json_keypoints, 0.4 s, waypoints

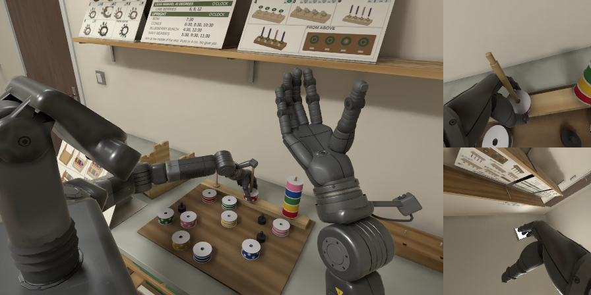R 367 -96 620, -7 7 99, 33 94 -5, 96, tips 15 -12 123, 21 106 124, 4 106 125, -13 107 122, -28 104 102. L 662 340 61, 21 -30 -93, -83 -56 -1, 52, tips 16 -10 125, 24 -77 126, 6 -78 125, -10 -43 56, -22 -42 51. Base. Camera 39 -307 692, 53 73 -43, 82 -58 2
{"right": {"points": [376.1, -104.4, 500.3, 348.3, -150.2, 622.4, 386.7, -40.9, 617.0], "thumb": [15.0, -12.1, 123.1], "index": [21.1, 105.7, 124.2], "middle": [4.0, 106.4, 125.3], "ring": [-12.5, 106.7, 121.6], "little": [-28.2, 104.4, 102.2]}, "left": {"points": [636.6, 375.6, 172.5, 631.9, 319.5, 60.6, 692.1, 359.8, 61.3], "thumb": [15.5, -9.9, 124.8], "index": [24.1, -76.8, 125.5], "middle": [6.1, -77.9, 125.1], "ring": [-10.2, -42.8, 55.9], "little": [-21.8, -41.9, 51.3]}, "base": [0.0, 0.0, 0.000]}

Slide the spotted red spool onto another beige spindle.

{"right": {"points": [376.3, -104.4, 500.2, 348.5, -150.2, 622.3, 387.0, -40.9, 616.9], "thumb": [14.9, -12.0, 123.1], "index": [21.1, 105.6, 124.2], "ring": [-12.6, 106.7, 121.6], "little": [-28.2, 104.3, 102.2]}, "left": {"points": [634.0, 379.5, 176.9, 628.8, 323.1, 64.9, 689.9, 364.1, 65.6], "thumb": [15.5, -8.7, 124.7], "index": [24.5, -77.4, 125.6], "middle": [6.1, -79.1, 125.2], "ring": [-10.3, -43.1, 55.5], "little": [-21.4, -41.9, 51.4]}}
